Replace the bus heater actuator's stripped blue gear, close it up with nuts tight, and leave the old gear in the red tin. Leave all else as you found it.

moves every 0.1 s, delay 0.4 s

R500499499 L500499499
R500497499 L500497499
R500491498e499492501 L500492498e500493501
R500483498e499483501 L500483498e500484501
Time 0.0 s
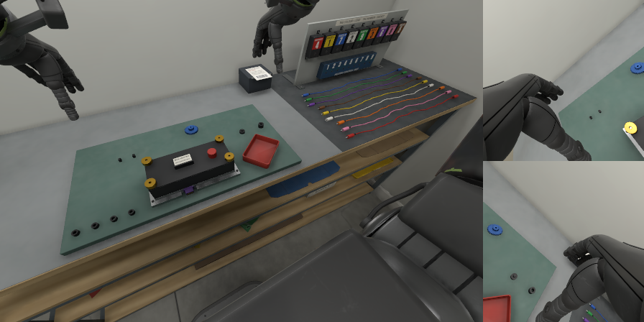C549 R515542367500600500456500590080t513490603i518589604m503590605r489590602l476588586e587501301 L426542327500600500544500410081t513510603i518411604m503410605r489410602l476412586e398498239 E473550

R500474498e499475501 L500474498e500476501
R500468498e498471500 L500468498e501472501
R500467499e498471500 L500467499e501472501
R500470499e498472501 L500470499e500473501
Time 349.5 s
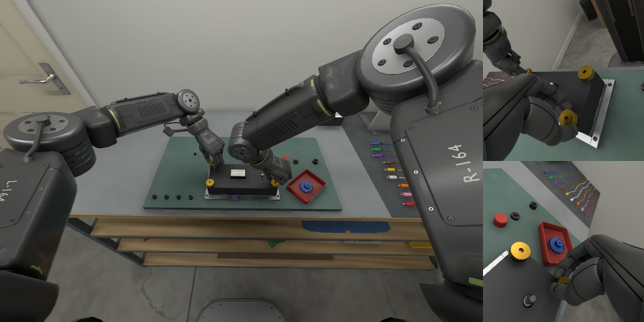C548 R526614335502600502600498499009t513526604i518543602m505553605r492536547l482535543e550521306 L476614352500600500423500564019t512478604i519446605m506446605r491464547l482465543e419553310 E500549

R496500491497480502500t500499500i500501500e498490496 L500499498500481500500i500499500m500499500
R497499491498464501500t499498500i500502500m500501500e501485493 L500500498501466500500t500501500i500498500m500498500
R497499492499451501500t497497500i500502500m500501500e510485493 L499499498501453500500t500501500i500497500m500497500
R498500492499442500500t498498500i500501500m500502500e528494497 L499498498500446499500t500502500i500497500m500497500
R499500493499438500500t497494500i500510501m500506500r500500502l500499501e546505500 L500497499500442499500t500503500i500497500m500496500
R499500494499438500500t498493500i500512501r500499503l500498504e550506498 L502498500500442499500m500498499
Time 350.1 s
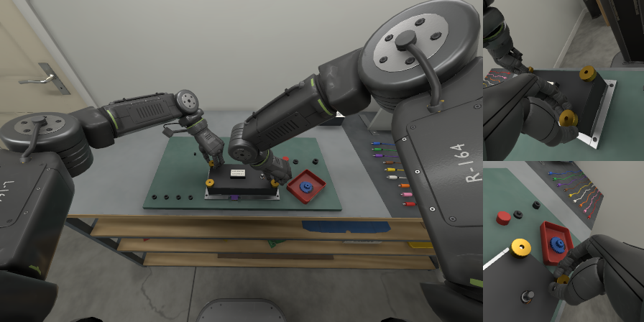C548 R525614334501600501600499507012t515525604i519544603m505555605r492536547l482535543e549519306 L476614352500600500419500558022t512480604i519446605m506445605r491464547l482465543e417553309 E500549

R500500495499445501500i500512500r500498506l500499503e548506495 L503498500501448499500
R499499496500453501500t500499501m500501500e549511494 L502498499501456498500
R499499497500459501500i500501501r500500503l500500501e553519494 L501498499501461498500t501500500i500499500m500499500r500501504l500500502
R500500498500463501500t501502500i500498501r500500502l500500501e553525493 L500498498500465499500i500498500m500499501r500501503l500502504e531447503
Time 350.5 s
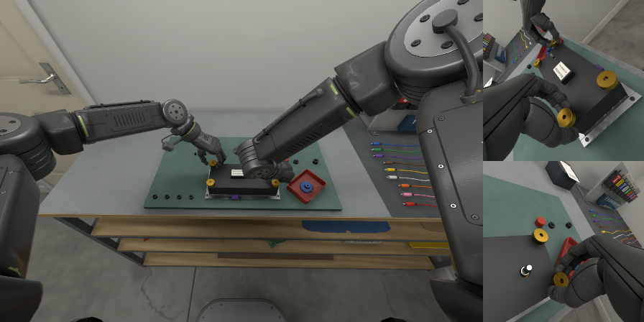C548 R525614333501600500572499569025t513519604i519555605m505560605r492536548l482534544e561517304 L476615353499600500400499495029t511482604i520441605m506440605r491464547l482465543e404546303 E500549

R501500498500467500500e549526491 L500498497499469499500r500501506l501503504
R501500499500469500500r500500502l500500501e545526488 L501499497499471499500l501501504e499501500
R500499499500471500500l501499503e541525487 L501499498500472499500i500499500r500501504l500500502e485524499
R499499499500467501500e542526483 L500499500501468499500l500500501e481537500
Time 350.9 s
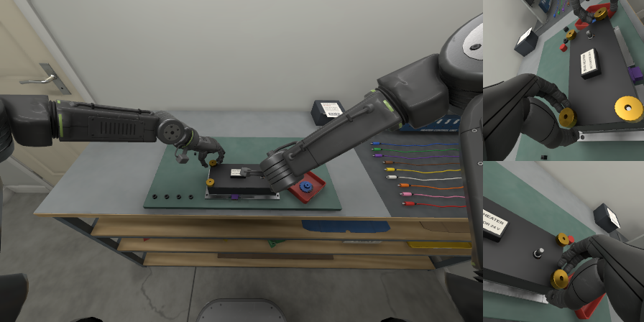C548 R525614332500600500530500595034t512516605i520564605m505562605r492534553l482534546e573519303 L476615353500600501413500450030t512483604i519441605m506439604r491465548l482465543e406533302 E500549

R500500499500457501500e546530478 L499499501501458500500l500500501e489538503
R501500499500448501500e544530475 L499499501501449500500r500500501
R503500499500442501500e535524477 L500498500501444500500
R502499499500442501500e518508486 L501498500501444500500l501500501e532506519
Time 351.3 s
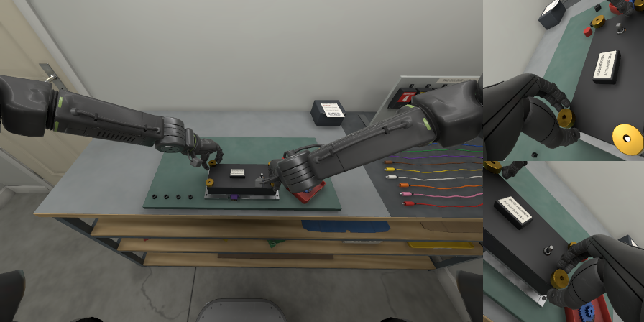C548 R524614332501600499493501600032t513517604i519561606m505562605r492534555l482533548e588527299 L476614352500600499435499424031t512483604i520439605m506438605r491466554l482467548e408528302 E500549

R500498500501447502500e505498495 L501499499501449500500e537500519
R498497502502452502500e502509500 L500499499500453500500e541491517
R498498503501453502500e503528502 L499500498500455500500e547482515
R498499501500448502500 L500499498500450501500e556474513
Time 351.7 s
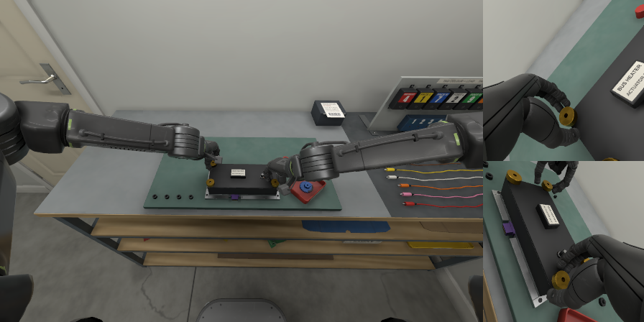C548 R525615332502600498442503581032t513517604i520561606m505562605r492534555l482533550e602536292 L476614353500600500483500402032t512483604i520439605m506438605r491466555l482467549e407539304 E500549

R500498499500442502500 L500499499500445501500e563472510
R499498498499438502500 L500498499500442501500e566477507
R498498497499439502500 L500498499500443501500e563483503
R497498498500445502500e467511525 L499498499500448500500e556488500
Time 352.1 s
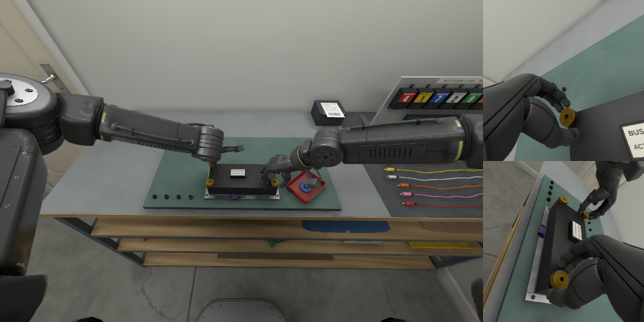C548 R525614333502600500404502528032t513517604i520561606m505562605r492534555l482533550e604543291 L476614353501600500545500411032t512483604i520439605m506438605r491466556l482467550e424534310 E500549

R497498498500456501500t500504500i500495500m500495500 L500498500500457500500t500496500i500503500m500505500e546492498
R498499498500471500500i500494500 L500498499500472500500t500495500i500504500
R499499499500485500500t500504500i500494500m500495500 L501498499500485500500m500505500e517500499
R500499499500495500500t500499500i500494500m500495500 L500499499500496500500t500496500i500504500m500506500
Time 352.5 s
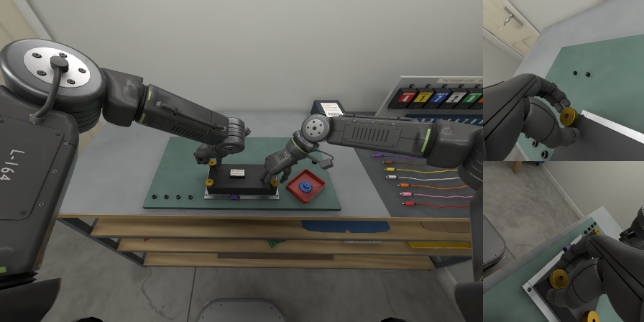C548 R525614332501600500405501468032t513517604i520561606m505562605r492534555l482533550e598550295 L475615353500600500586500449032t512483604i520439605m506438605r491466556l482467550e439529312 E500549

R499499499500507500500i500494500m500495500 L499499499500507500500t500496500i500504500
R499499499501524499500i500494500m500495500 L499499499500523500500t500496500i500499500m500500499
R500500499501540499500i500499500m500494500e525494484 L499500499500538500500t501496499i500501500m499503499
R500500499501552500500t500501500i500498499m500499499 L500500498500550500500t501490497i500503499m499505498r500500498l500500498e468491497
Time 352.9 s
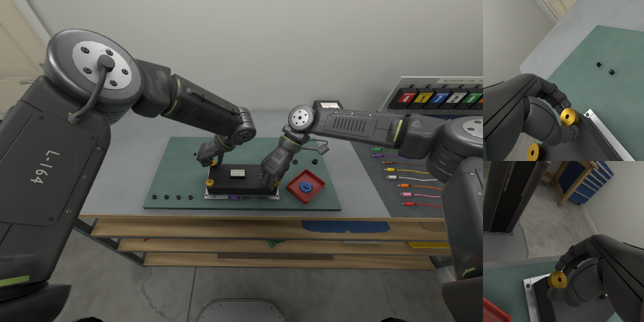C548 R524614332500600500425500434024t513520604i520556606m505557605r492534555l482533550e591551301 L476614353500600500599500486024t512479604i520442605m506443605r491466556l482467550e451526311 E500549

R500500499500559500500t500507499i499495498m500497498e529482477 L499500498500556500500t501485495i499507498m500508497e449503499
R499500500500561501500t501512498i499491498m500493497r500500497l500500498 L499500499500558500500t499486495r500500497e443507498
R499499500501560501500t501515496i498490497m500491496 L500500499500556499500i499507498m500509497l501500498e441514496
R500499499501554501500l501500498e505468490 L500499499500552499500t498486496m500508497r500500498e439519493
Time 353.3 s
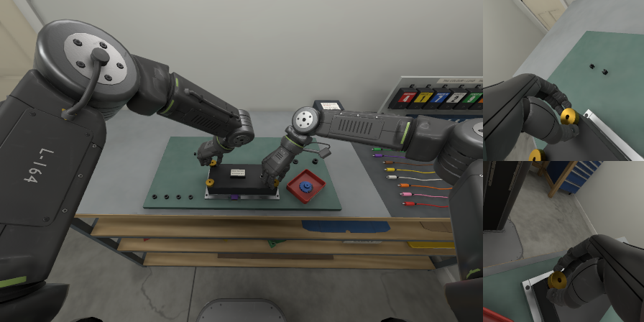C548 R524614332501600500410501457022t513518604i520552606m505553606r492534555l482533550e598549296 L476614353500600501592500460021t514477605i520443605m505445606r491466555l482467550e448522310 E500549

R500499498500549502500m499491496r500500498l501500498e507490492 L501499499500548499500r500500498l501500498e439529491
R500499498500549502500r500500498 L500499499501547500500r500500498l500500498e440531487
R500499499501554501500r499500498l500500498 L500499499501551500500e443531483
R501498499502560501500t502512497r499500498l500500498 L500499498501556500500r500500498l500500498
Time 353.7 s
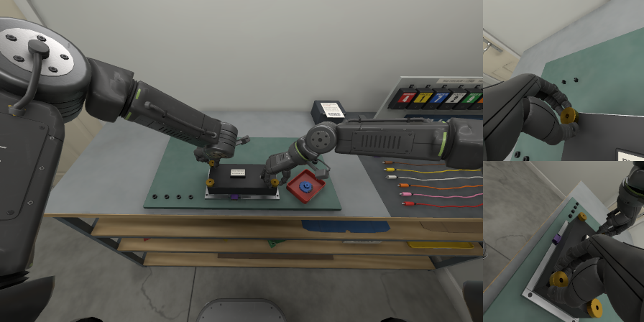C548 R525615333502600500401502516018t514521604i521551606m506554606r492534553l482533548e603542292 L476615353500600500555500416019t514476604i520444605m505445605r491466553l482467548e434524310 E500549

R501498500502564501500 L500499498501560499500e461515481
R501498499502563501500m500489496r500501498l500501498e474515524 L500500498500559499500e473509485
R501498499502558501500e464499529 L500500498500554499500r500499498l500499499e485506491
R501498498502552500500e456483530 L500499498501548499500
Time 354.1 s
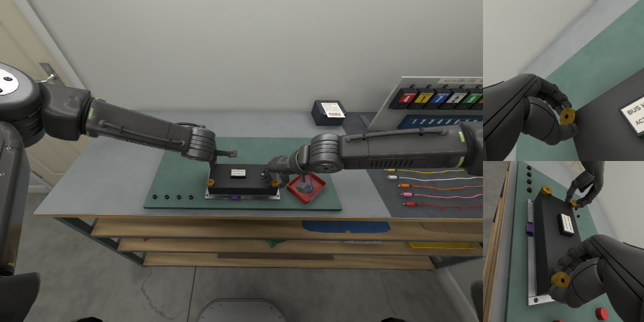C548 R525615332502600498427502568018t512522604i520551606m505555606r492534551l483533546e605541289 L476614353500600500501500400019t512476604i520444605m505445605r492466551l482467545e414533306 E500549

R500498497501549499500r500501498l500501499e446464530 L501499499501545499500
R501498497501550499500e434449527 L501499499501546499500
R501498497500552499500e427446521 L501499499501549499500
R501498497500556498500e424450514 L501499498500553499500
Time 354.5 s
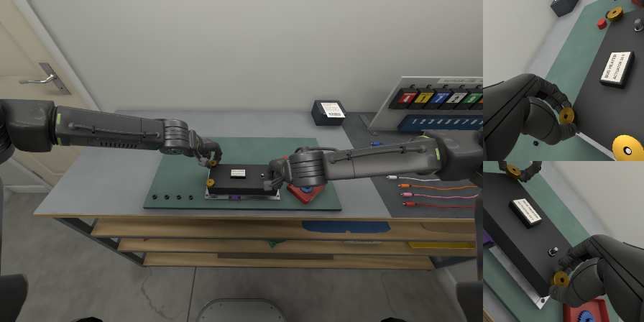C548 R525615332500600499488501599018t512523604i520551606m505555606r492535549l482533544e599547295 L476615352499600499438499422019t512475604i520444605m506444605r492466549l482467544e403537301 E500549

R501498497500560498500t502510498i498489496m499487495r500501499l500501500e427462508 L501499497499557499500
R501498496500563499500e432472503 L501499497499560499500
R500499496500563499500e438479499 L501499497499561498500
R499498496500555499500e448485497 L501499497499553498500
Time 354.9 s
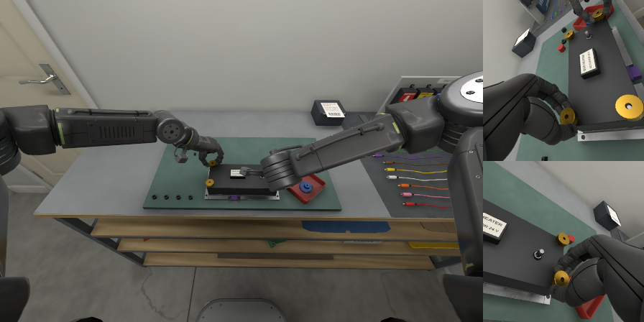C548 R524615332499600499544501590018t512524604i520552606m506556606r492536547l482534543e580533304 L476615353498600501407499464019t512476604i520445605m506445605r492466548l482466543e401543300 E500549

R498498496500544499500e464493498 L501499496499542499500e540504518
R498498496501528500500t498511497m500490496e480499499 L501499496499527500500e530498512
hold
R498498496500506500500
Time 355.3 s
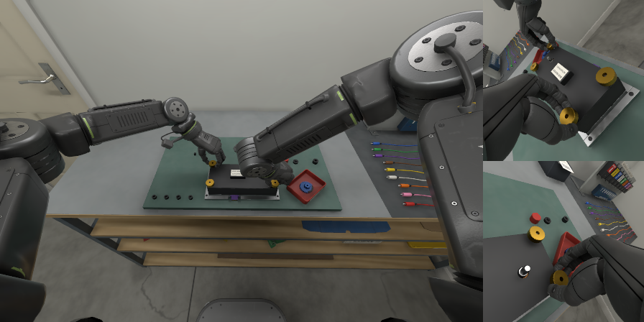C548 R525615332500600499595500532018t515523604i521552606m505554606r492536547l482535543e553520306 L476615353500600501407499538019t513476604i520444605m506445605r492466548l482466543e413554307 E500549

hold
hold
Rt497510497 L500499497
R500499498
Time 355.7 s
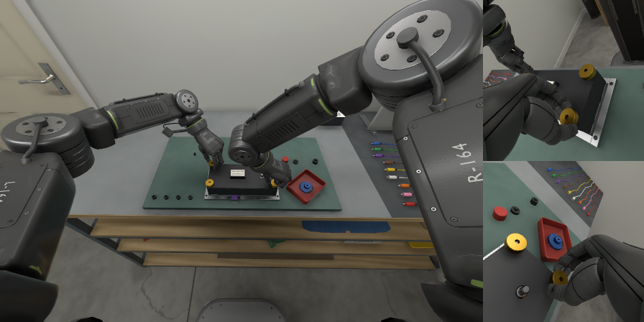C548 R525614332500600500600500501018t515523604i521552606m506554606r492536547l482535543e549519305 L476614352501600500422501563019t512477604i520445605m506446605r492466548l482466543e418553309 E500549

hold
hold
hold
R500499498
hold
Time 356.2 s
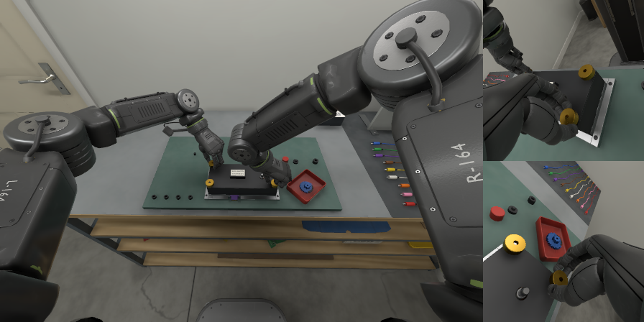C548 R525614332500600500600500499018t514522604i521552606m506554606r492536547l482535543e549519306 L476614352501600500423500564019t512477604i520445605m506446605r492466548l482466543e419553310 E500549

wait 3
R498499497500498500500t498506499i499495499m500495499 L500499497500498500500t500492498i500502500m500504499
R497498496500494500500t500501500i500501500m500500501 L500499497500495500500t501500500i500501500m500501500
R497498496500480500500t500499500m500501500 L500499497500481500500t500501500i500499500m500499500
R497499496500464500500t500498500i500501499m500501499 L500499498500467500500t500501500i500498500m500498500
R498499498500451500500t500497500i499500499m500501499 L500499498500453500500t500501500i500497500m500497500e465490484
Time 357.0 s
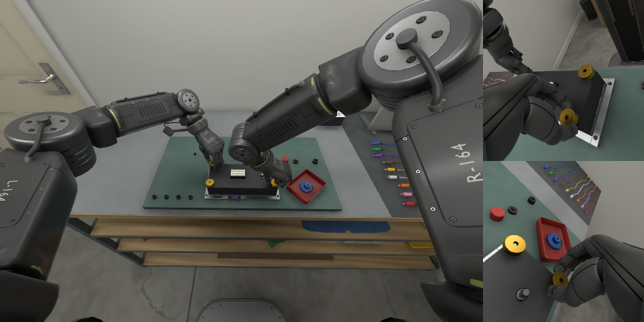C548 R525614332500600500600500500018t514522604i520551606m506554606r492536547l482535543e549519306 L476614353501600500423500564019t512477604i520445605m506446605r492466548l482466543e419553310 E500549

R499499498500443500500t500497500i499500499m500502499e525492496 L500499498500445500500t500502500i500497500m500497500
R500499499500439500500t499495500i499507499m500506499r500499503l500498502e547506500 L500499499500441500500t501504500i500497500m500496500
R500499499500438501500t499497500i499507499m500506499l500499502e557510499 L500499499500441499500i500499500
R500500499500444501500t499499500i499506499m499504499r500498506l501498504 L502498499500447499500t500502500
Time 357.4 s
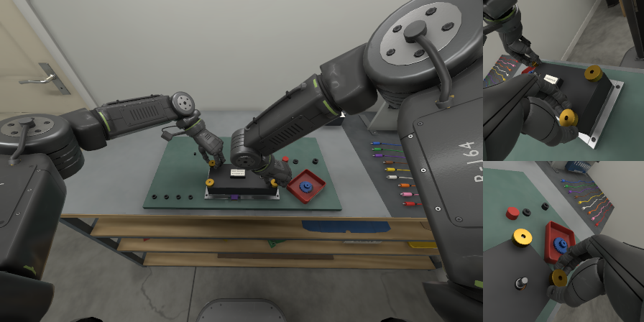C548 R525614332500600500597500525023t514520604i521556606m506557606r492536547l482535543e549517305 L476614353500600500410500544023t511480605i520444605m506444605r492466548l482466543e415553308 E500549

R500499498501450501500i500501500m499500500r500499504l500500503e550510493 L502498498501454498500i500499500m500498500r500501503l500501502
R500499498501456500500t499501500r500500503l500500502e553519493 L502498498501460498500t501500500l500501504
R500499498501463500500m500499500r500500502l500500501e552524492 L500498498500466498500t501500500i500498501r500499504e537444504
R502500499501469500500l500500501e546524491 L500498497499471499500r500499504e521470502
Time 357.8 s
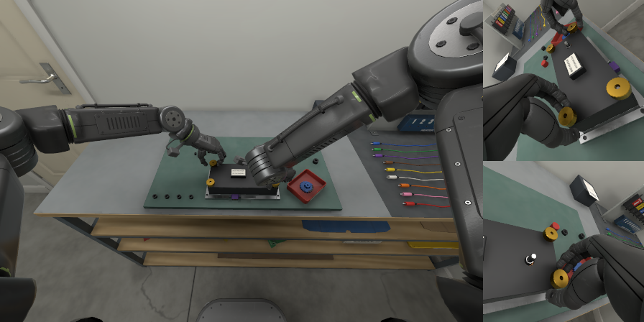C548 R525614333500600499559501581033t514516604i520562605m506563605r492535549l481534545e562517304 L476615353499600500402499478030t512483605i520441605m506440605r492466548l482466543e404545303 E500549

R502500499500473501500r500500502l500500501e541522489 L500499497499474499500i500499500r500500503l500500501
R500499499500475501500r500499502l501499502e536521489 L500499499500475499500r500501503l500500501e482524498
R499499499500475500500l501499502e533521488 L499499500501475499500r500500502l500500501e481531499
R499499499500466500500e539526483 L499499500501467500500l501500501e484537501
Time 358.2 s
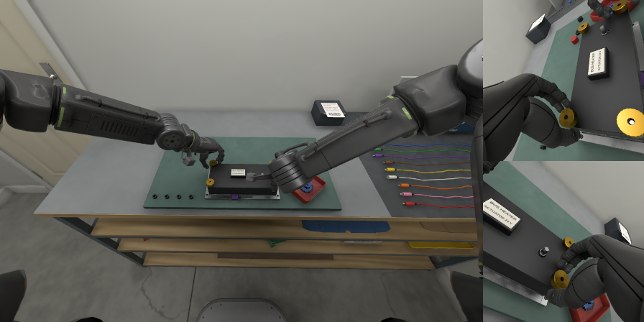C548 R524614332501600500514500599032t513517604i520562605m505562605r492535553l482534547e578521302 L476614353500600501422500438032t513483605i520439605m506438605r492466552l482467547e411526303 E500549

R501500499500454500500e544529477 L500499500501455500500l501500502
R502501499500445501500e540527476 L500498500501446500500
R502501498500441501500e524511483 L501498500501443500500
R501499499500444502500e505492493 L501498500501447500500e534505519
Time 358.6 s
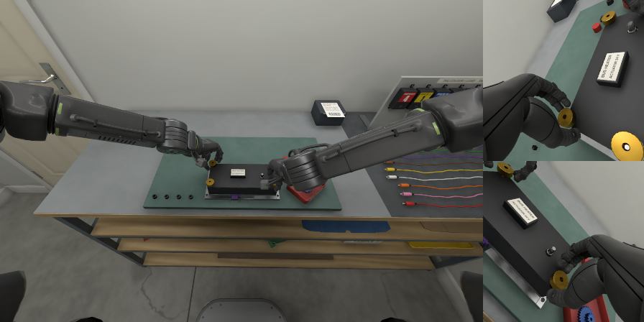C548 R525614332501600499478501597032t513517604i520562605m505562605r492534556l482533550e594530297 L476615352500600500447500415032t513483605i520439605m506438605r492466555l482467548e407532302 E500549

R499497502501451502500e499494499 L500499499500453500500e537497517
R498497504502457502500e503515500 L499500499500458500500e540488515
R498498502501455502500e505536502 L499500498500456500500e547479513
R500499499500448501500 L500499499500451501500e560475512
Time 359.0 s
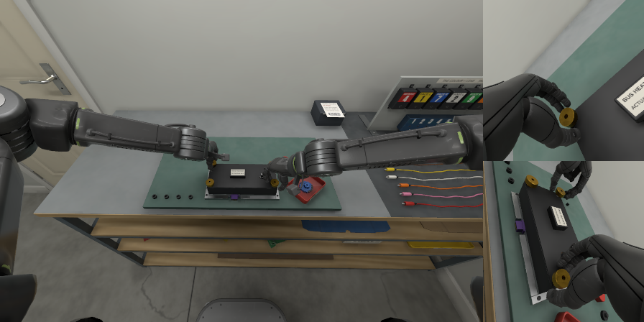C548 R525615331502600498423503564032t513517604i520562605m505562605r492533556l482533550e602536291 L476614353501600500507500400032t513483605i520439605m506438605r492466555l482467550e411538307 E500549

R500499498499441502500 L500499499499445501500e566475509
R499498498499437502500 L500499499499441501500e568479505
R498498498499440502500 L500498499500444500500e559487502
R497498498500447502500e467509524 L500498499501450500500t500499500m500501500e551493500
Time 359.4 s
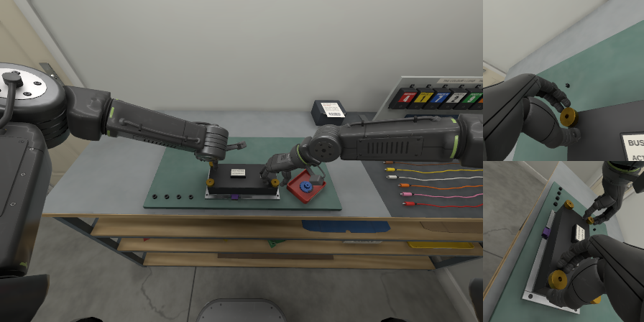C548 R525615333502600500403502524032t513517604i520562605m505562605r492533556l482533550e604539291 L476614353501600500549500413032t513483605i520439605m506438605r492466555l482467550e422535310 E500549

R498498498500460501500t500505500i500496500m500495500 L500498499501462500500t500495500i500504500m500506500e538497499
R498498498500475500500 L500497499500476500500
R499499498i500496500 L500498499t500495500i500504500m500506500
R499500499500498500500t500499500i500496500m500495500 L499499499500498500500t500496500i500504500m500506500
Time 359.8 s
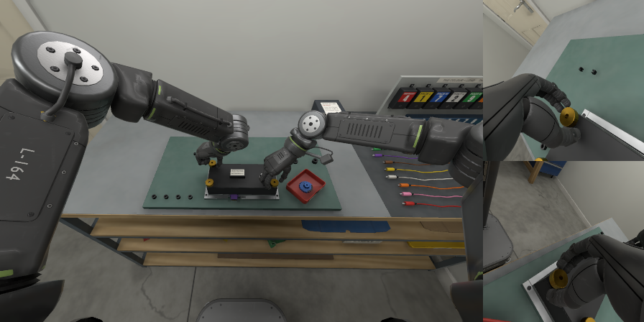C548 R525614332501600499410500456032t513517604i520562605m505562605r492533556l482533550e597549296 L475615353501600500592499461032t513483605i520439605m506438605r492466555l482467550e442527311 E500549

R499500499501512500500t500499500i500496500m500495500 L499500499500512500500t500496500i500504500m500501499e501495498
R499500499501529500500i500496500m500495500 L499500499500528500500t500499500i499500500m500502499
R500499499501545499500i500496500m500495500e527492481 L499500498500543500500t500493498i499501499m499504498r500500499l500500499e483486496
R500499499500555500500i500495500m501500500 L500500498500553500500t500487496i499504499m499507498r500500497l500500498e461497499
